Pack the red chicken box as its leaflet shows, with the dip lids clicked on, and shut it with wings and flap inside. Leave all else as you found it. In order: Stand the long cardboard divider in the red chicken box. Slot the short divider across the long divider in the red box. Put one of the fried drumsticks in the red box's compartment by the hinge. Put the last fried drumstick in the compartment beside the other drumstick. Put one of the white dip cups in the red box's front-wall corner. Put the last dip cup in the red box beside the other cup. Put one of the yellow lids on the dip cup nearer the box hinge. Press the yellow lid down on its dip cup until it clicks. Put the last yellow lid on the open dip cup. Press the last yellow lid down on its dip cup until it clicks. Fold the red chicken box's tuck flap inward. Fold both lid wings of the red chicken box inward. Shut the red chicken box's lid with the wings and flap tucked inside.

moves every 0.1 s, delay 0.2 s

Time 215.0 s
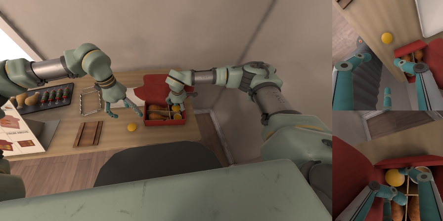C556 R518641358513597521443524421058t500529602i532518647m460521646e577569331 L453611325515599491490510599088t500525647i544475647m430459646e383551295 E492556

Ri501501499m513494501
Ri489494499m510495503
Ri489494501m510495502
Rm512493500
Rm514492498
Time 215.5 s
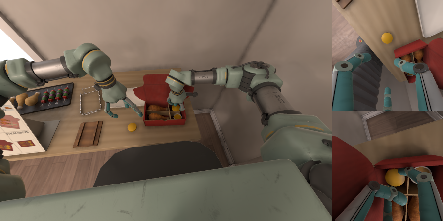C556 R518641358513597521443524421048t500529602i528516647m470517648e577569331 L453611325515599491490510599088t500525647i544475647m430459646e383551295 E492556

Rm513493498
hold
hold
hold
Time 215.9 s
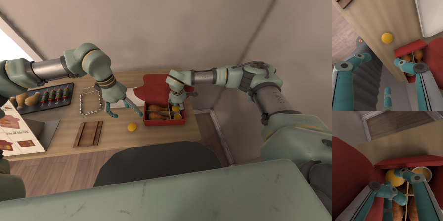C556 R518641358513597521443524421032t500529602i522512648m484509647e577569331 L453611325515599491490510599088t500525647i544475647m430459646e383551295 E492556

Ri490495498
Ri491495498
Ri494497499
hold
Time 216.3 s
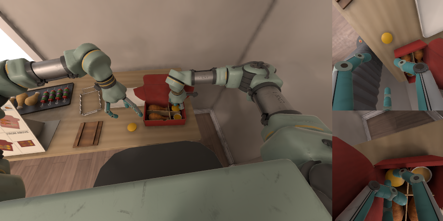C556 R518641358513597521443524421027t500529602i517510647m487508647e577569331 L453611325515599491490510599088t500525647i544475647m430459646e383551295 E492556

hold
hold
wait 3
R498500498
R497502496
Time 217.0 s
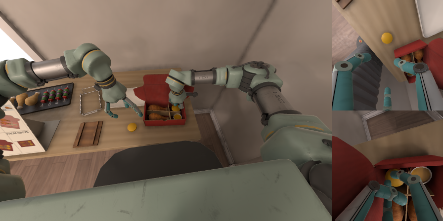C556 R518641358513597521443524421024t500529602i514508647m487508647e577569331 L453611325515599491490510599088t500525647i544475647m430459646e383551295 E492556

R495505495
R494507494
R495507495
R497506497
